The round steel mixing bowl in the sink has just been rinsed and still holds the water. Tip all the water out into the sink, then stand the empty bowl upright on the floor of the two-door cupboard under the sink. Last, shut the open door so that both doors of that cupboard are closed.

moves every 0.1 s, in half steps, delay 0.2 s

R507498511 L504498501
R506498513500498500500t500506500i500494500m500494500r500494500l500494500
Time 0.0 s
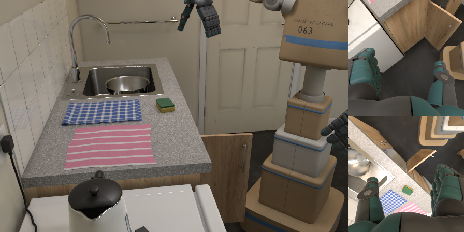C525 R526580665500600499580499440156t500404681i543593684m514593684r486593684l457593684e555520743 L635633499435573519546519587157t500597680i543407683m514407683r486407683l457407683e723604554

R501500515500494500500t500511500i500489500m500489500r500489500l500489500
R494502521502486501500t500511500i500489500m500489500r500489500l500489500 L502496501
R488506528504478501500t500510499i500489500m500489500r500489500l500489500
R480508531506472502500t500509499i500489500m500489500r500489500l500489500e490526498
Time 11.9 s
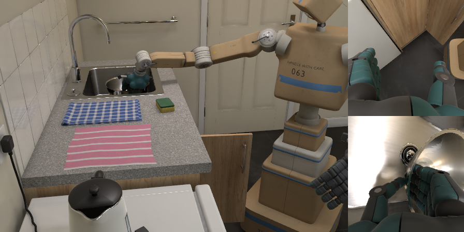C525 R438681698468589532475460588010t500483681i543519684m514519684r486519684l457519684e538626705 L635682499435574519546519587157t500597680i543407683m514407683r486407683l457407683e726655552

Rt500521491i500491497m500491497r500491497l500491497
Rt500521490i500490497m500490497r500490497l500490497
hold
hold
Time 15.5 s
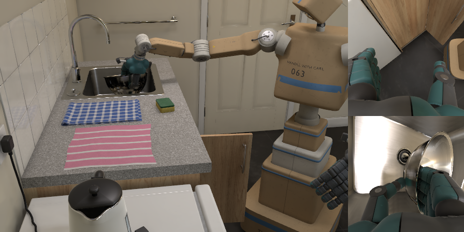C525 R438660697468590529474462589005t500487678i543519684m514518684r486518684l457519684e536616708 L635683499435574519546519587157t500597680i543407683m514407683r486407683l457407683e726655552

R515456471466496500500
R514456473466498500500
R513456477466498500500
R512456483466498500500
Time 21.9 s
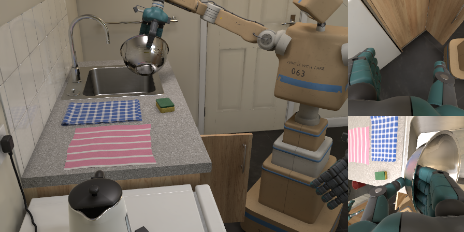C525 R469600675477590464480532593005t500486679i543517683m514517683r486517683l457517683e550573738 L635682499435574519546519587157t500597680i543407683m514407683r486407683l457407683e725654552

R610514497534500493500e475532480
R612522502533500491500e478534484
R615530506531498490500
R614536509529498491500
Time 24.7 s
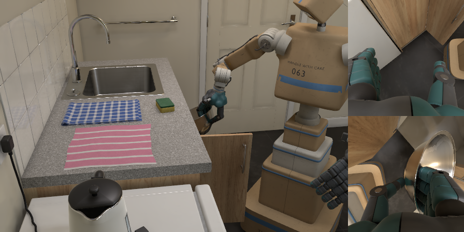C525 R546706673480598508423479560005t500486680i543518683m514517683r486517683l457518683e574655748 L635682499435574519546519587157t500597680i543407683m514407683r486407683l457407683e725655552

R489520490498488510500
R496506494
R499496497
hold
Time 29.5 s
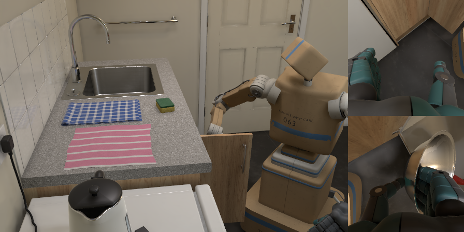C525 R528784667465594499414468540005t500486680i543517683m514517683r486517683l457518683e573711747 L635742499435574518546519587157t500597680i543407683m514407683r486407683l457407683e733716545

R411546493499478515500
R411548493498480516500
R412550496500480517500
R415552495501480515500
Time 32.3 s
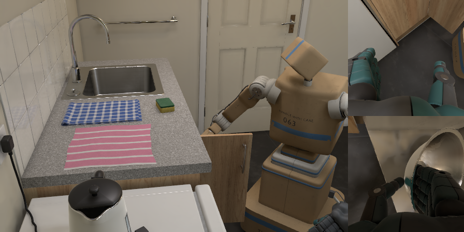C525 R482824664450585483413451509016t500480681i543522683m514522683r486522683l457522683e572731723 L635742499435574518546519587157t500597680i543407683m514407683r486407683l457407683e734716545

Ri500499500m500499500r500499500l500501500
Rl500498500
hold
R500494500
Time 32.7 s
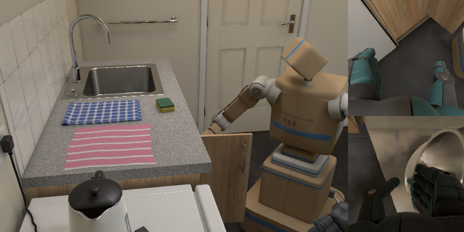C525 R482825664450585483413451510037t500468681i543531683m514531683r486531683l457531683e572731723 L635742499435574518546519587157t500597680i543407683m514407683r486407683l457407683e734716545

hold
hold
hold
hold
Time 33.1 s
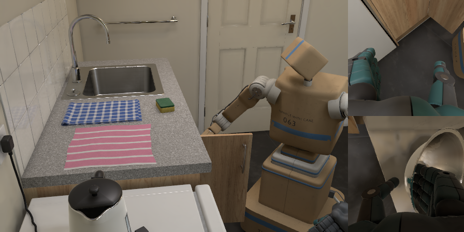C525 R482824664450585483413451510037t500467681i543530683m514530683r486530683l457530683e572730723 L635742499435574518546519587157t500597680i543407683m514407683r486407683l457407683e734716545

R502492501
R504486501
R504474501
R504460499
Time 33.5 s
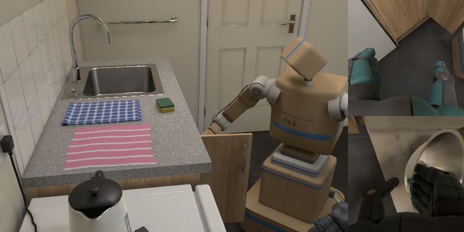C525 R482824664450585483413451510037t500467681i543530683m514530683r486530683l457530683e572730723 L635742499435574518546519587157t500597680i543407683m514407683r486407683l457407683e734716545

R507446498
R511436500
R509430499
R508434501
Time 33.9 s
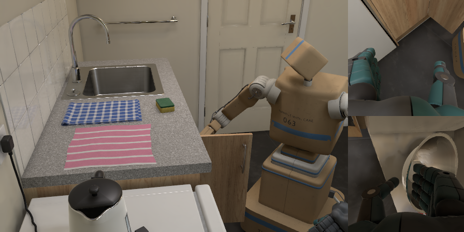C525 R483817664450585483413451510037t500467681i543529683m514529683r486529683l457529683e571727728 L635742499435574518546519587157t500597680i543407683m514407683r486407683l457407683e734716545

R506444500
R504460499
R504478501
hold
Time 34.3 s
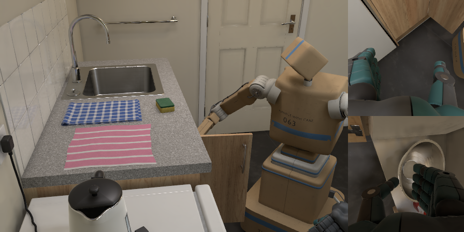C525 R485803663450585483414451510037t500467681i543529683m514529683r486529683l457529683e568719735 L635742499435574518546519587157t500597680i543407683m514407683r486407683l457407683e734716545

hold
hold
hold
hold
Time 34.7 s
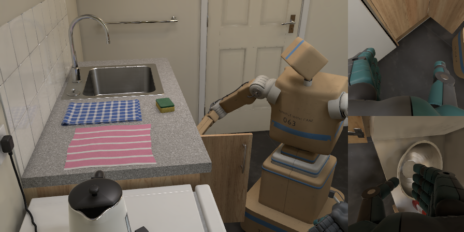C525 R486801664450585483413451510037t500467681i543529683m514529683r486529683l457529683e567717737 L635742499435574518546519587157t500597680i543407683m514407683r486407683l457407683e734716545

R497494501
R493494502
hold
hold
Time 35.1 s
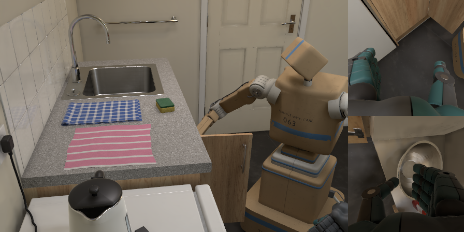C525 R485801664450585483413451510037t500467681i543529683m514529683r486529683l457529683e567717737 L635742499435574518546519587157t500597680i543407683m514407683r486407683l457407683e734716545

hold
R505486504502502501500
R512474507504506499500
R523456513505512498500
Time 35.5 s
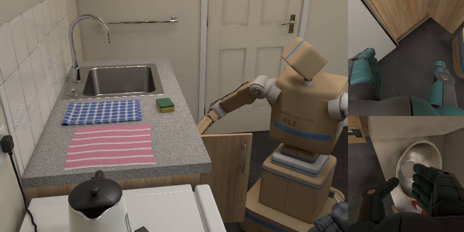C525 R484801664450585483413451510037t500467681i543529683m514529683r486529683l457529683e567717736 L635742499435574518546519587157t500597680i543407683m514407683r486407683l457407683e734716545

R534438519507518498500
R542420524511522500500
R546410525511524498500
R548406526512526496500
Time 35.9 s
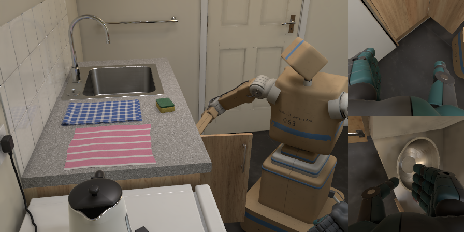C525 R489792666450586491414451515037t500467681i543529683m514529683r486529683l457529683e565711740 L635742499435574518546519587157t500597680i543407683m514407683r486407683l457407683e734716545

R551408525514526497500
R552406521513526498500
R551406517511526498500
R553404513512526496500
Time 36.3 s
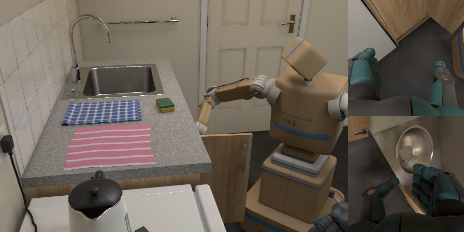C525 R498775671450587505417451526037t500467681i543529683m514529683r486529683l457529683e557696744 L635742499435574518546519587157t500597680i543407683m514407683r486407683l457407683e734716545

R554404509513524494500
R554402503511522493500
R555402496508522495500
R553402489507520492500
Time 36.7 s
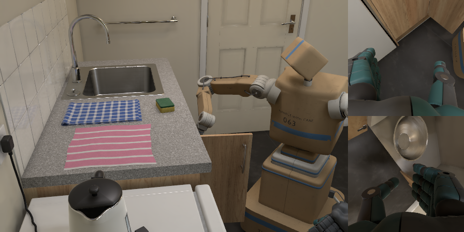C525 R511753674455586522423450538037t500467681i543529683m514529683r486529683l457529683e547677740 L635742499435574518546519587157t500597680i543407683m514407683r486407683l457407683e733716545

R550404480503516491500
R546406472500510489500
R545408465496508488500
R543410458493506485500
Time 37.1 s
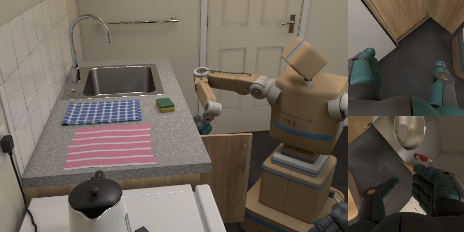C525 R523734670463587531426452547037t500467681i543529683m514529683r486529683l457529683e539662731 L635742499435574518546519587157t500597680i543407683m514407683r486407683l457407683e734716545

R540414453489502483500
R538418448485498482500
R537418445481496482500
R534420442477494481500
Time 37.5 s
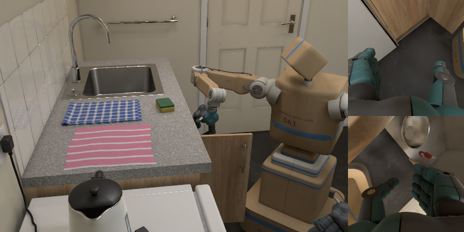C525 R533715660473592528424462552037t500467681i543529683m514529683r486529683l457529683e535657723 L635742499435574518546519587157t500597680i543407683m514407683r486407683l457407683e734716545

R532422441475494480500
R533428438473492480500
R531438432469490480500
R529450432466490481500
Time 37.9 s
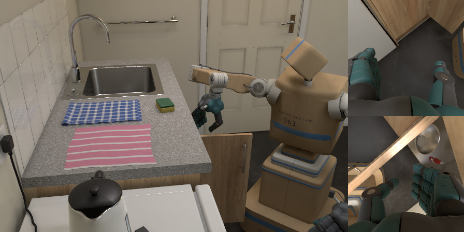C525 R540698646484598512418480553037t500467681i543529683m514529683r486529683l457529683e532653717 L635742499435574518546519587157t500597680i543407683m514407683r486407683l457407683e734716545

R526460433468490482500
R525472430468488482500
R527484427466488483500
R527498425466488483500
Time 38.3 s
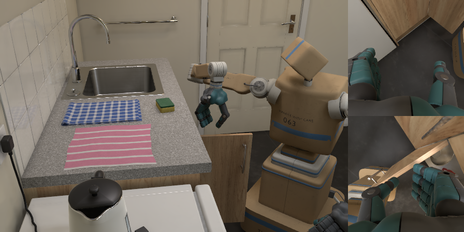C525 R546688633495600492413500550037t500467681i543529683m514529683r486529683l457529683e531652713 L635742499435574518546519587157t500597680i543407683m514407683r486407683l457407683e734716545

R528512423466488483500
R529532419469488485500
R531548422475488487500
R533564427483488488500
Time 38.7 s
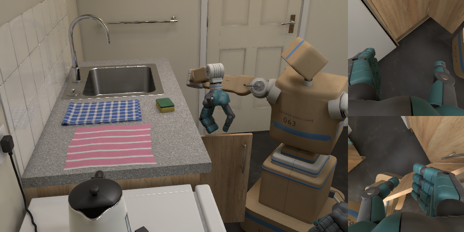C525 R552687614511594467411524538037t500467681i543529683m514529683r486529683l457529683e529659710 L635742499435574518546519587157t500597680i543407683m514407683r486407683l457407683e734716545

R534574440491490490500
R533572461498492495500
R528566482503494499500
R518548498504496499500
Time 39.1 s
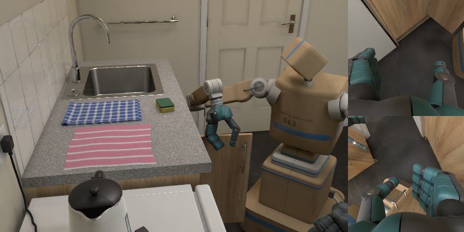C525 R558698599521588457410535527037t500467681i543529683m514529683r486529683l457529683e530690693 L635742499435574518546519587157t500597680i543407683m514407683r486407683l457407683e734716545

R511528504
R504510506502500501500
hold
hold
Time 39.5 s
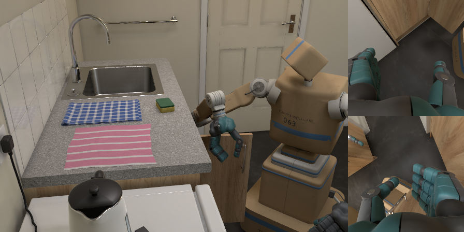C525 R563712596525588460410536524037t500467681i543529683m514529683r486529683l457529683e537705686 L635742499435574518546519587157t500597680i543407683m514407683r486407683l457407683e734715545

hold
hold
R499498502
R499498504
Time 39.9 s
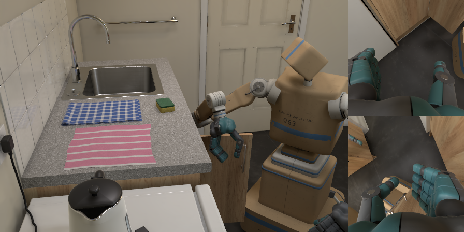C525 R563713596525589461410536524037t500467681i543529683m514529683r486529683l457529683e537706685 L635742499435574518546519587157t500597680i543407683m514407683r486407683l457407683e734716545

R501498504
hold
hold
hold
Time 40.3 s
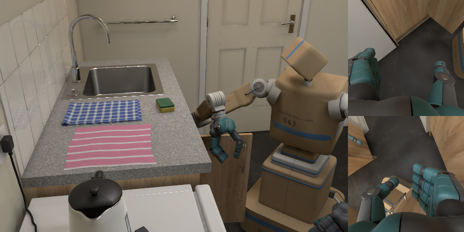C525 R563713596525589461410536525037t500467681i543529683m514529683r486529683l457529683e537706686 L635742499435574518546519587157t500597680i543407683m514407683r486407683l457407683e734716545

R501502504
R503510510502500501500
R504518518504500501500
R506522525508498501500
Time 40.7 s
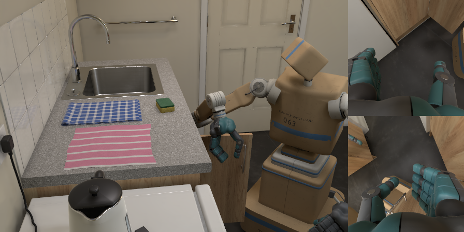C525 R563713596525589461410536525037t500467681i543529683m514529683r486529683l457529683e537706686 L635742499435574518546519587157t500597680i543407683m514407683r486407683l457407683e734716545

R507522539510498502500
R506520549513500505500
R503516556515500505500
R503512561515500505500
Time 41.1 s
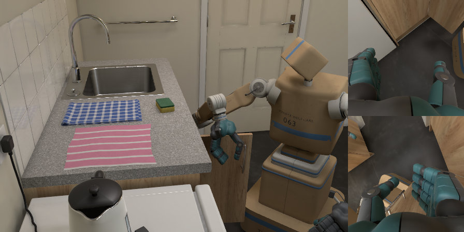C525 R564718600524590465410534525037t500467681i543529683m514529683r486529683l457529683e538708689 L635742499435574518546519587157t500597680i543407683m514407683r486407683l457407683e734716545

R499510568517500506500
R496508571519500507500
R490508573520500509500
R486508574522498510500
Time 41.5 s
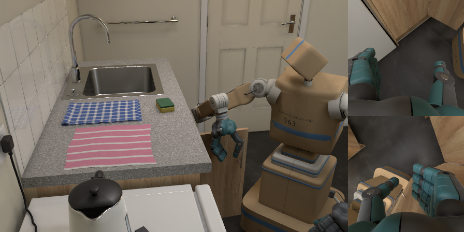C525 R565722615520595477408526529037t500467681i543529683m514529683r486529683l457529683e537704698 L635742499435573518546519587157t500597680i543407683m514407683r486407683l457407683e734716545

R482506574522500510500
R478506573521500512500
R471508573521500514500
R466508571521498514500
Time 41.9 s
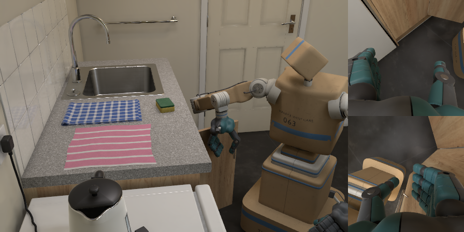C525 R562725630513599492406515532037t500467681i543529683m514529683r486529683l457529683e535694709 L635742499435573518546519587157t500597680i543407683m514407683r486407683l457407683e734716545

R458506570521498514500
R454504568521500514500
R449504564522500516500
R446504561519498518500
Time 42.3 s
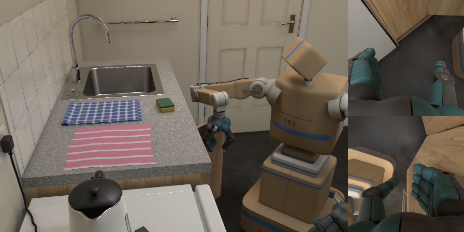C525 R556727644504600505405502532037t500467681i543529683m514529683r486529683l457529683e535680719 L635742499435573518546519587157t500597680i543407683m514407683r486407683l457407683e734716545

R443504558519498518500
R444502554517498519500
R443502552515498518500
R444500548514498520500
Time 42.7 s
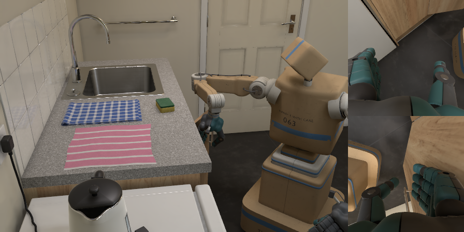C525 R543730658491597522406484530037t500467681i543529683m514529683r486529683l457529683e536668726 L635742499435573518546519587157t500597680i543407683m514407683r486407683l457407683e734716545

R448500543514498520500
R452500538513496517500i500501500
R455498535509496516500
R459496532509498516500
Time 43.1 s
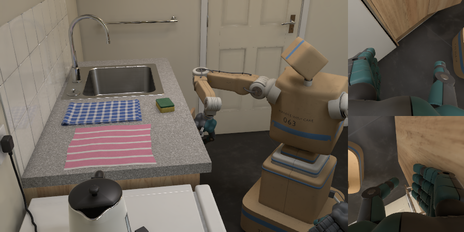C525 R530731668477592533409468526037t500467681i543529683m514529683r486529683l457529683e538663729 L635742499435574518546519587157t500597680i543407683m514407683r486407683l457407683e734716545

R463496525508498513500
R469496521505498510500
R479494516504498508500
R490494511502498505500
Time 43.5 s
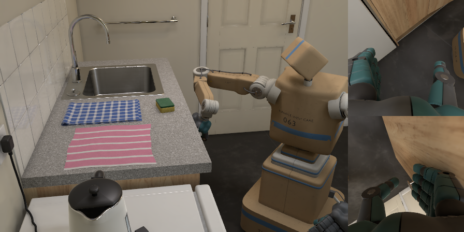C525 R521732674467586538412457522037t500467681i543529683m514529683r486529683l457529683e539662730 L635742499435574518546519587157t500597680i543407683m514407683r486407683l457407683e734716545

R495494509
hold
R502494505499500502500
hold
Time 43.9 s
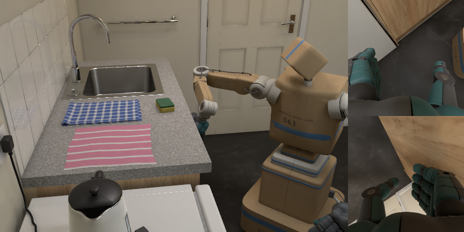C525 R517732676464584540414453520037t500467681i543529683m514529683r486529683l457529683e539661731 L635742499435574518546519587157t500597680i543407683m514407683r486407683l457407683e734716545

hold
hold
hold
R502494507
R502492507
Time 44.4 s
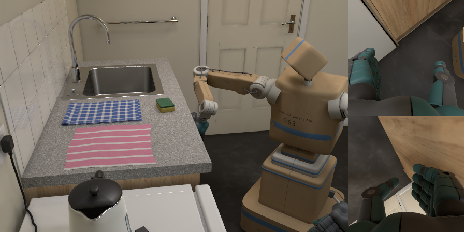C525 R517732676463584540414453520037t500467681i543529683m514529683r486529683l457529683e539661731 L635742499435574518546519587157t500597680i543407683m514407683r486407683l457407683e734716545

Re501518503
R502494505
hold
hold
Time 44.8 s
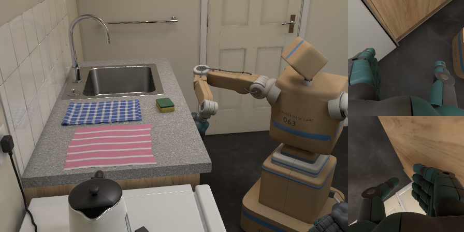C525 R517732676463584540414453520037t500467681i543529683m514529683r486529683l457529683e539660731 L635742499435574518546519587157t500597680i543407683m514407683r486407683l457407683e734715545

R508494507501500498500t500495500i500506500m500506500r500506500l500506500
R518496509501502496500t500490500i500511500m500511500r500511500l500511500
R532500512501504492500t500490500i500511500m500511500r500511500l500511500
R546504515500506487500
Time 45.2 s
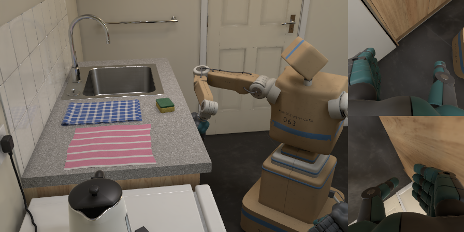C525 R518732676464584540414454520042t500465681i543532684m514532684r486532684l457532684e539660731 L635742499435574518546519587157t500597680i543407683m514407683r486407683l457407683e733715545

R560504517501508485500
R570506519502508484500
R566506518502508482500
R554504515502506484500
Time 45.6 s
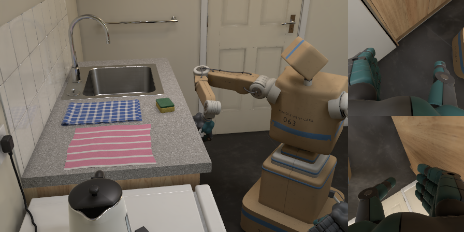C525 R530734678474587542411462524058t500457681i543541684m514541684r486541684l457541684e539661732 L635742499435574518546519587157t500597680i543407683m514407683r486407683l457407683e733715545

R536502513500504489500
R522498510500504494500
R511496506
hold
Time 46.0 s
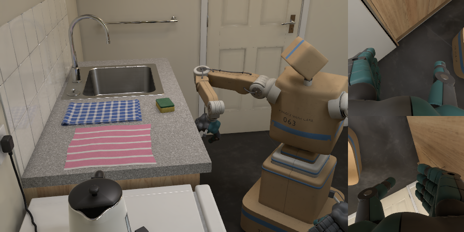C525 R540736680483589543408470527059t500457681i543541684m514541684r486541684l457541684e540661732 L635742499435574518546519587157t500597680i543407683m514407683r486407683l457407683e733715545

hold
R501494504
hold
hold
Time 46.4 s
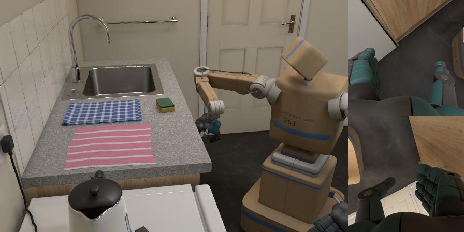C525 R541736680485589544408471528059t500457681i543541684m514541684r486541684l457541684e540663732 L635742499435574518546519587157t500597680i543407683m514407683r486407683l457407683e733715545

hold
hold
hold
hold
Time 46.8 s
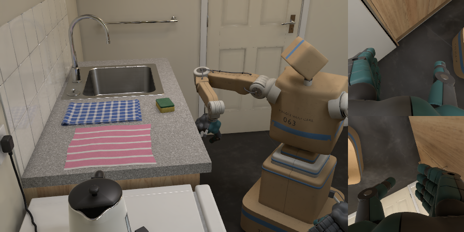C525 R541736680485589544408471528059t500457681i543541684m514541684r486541684l457541684e540663732 L635742499435574518546519587157t500597680i543407683m514407683r486407683l457407683e733715545

hold
hold
hold
hold
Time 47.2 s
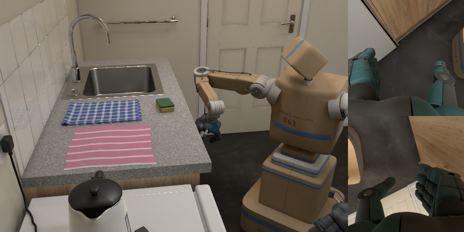C525 R541736680485589544408471528059t500457681i543541684m514541684r486541684l457541684e540663732 L635742499435574518546519587157t500597680i543407683m514407683r486407683l457407683e733715545

done
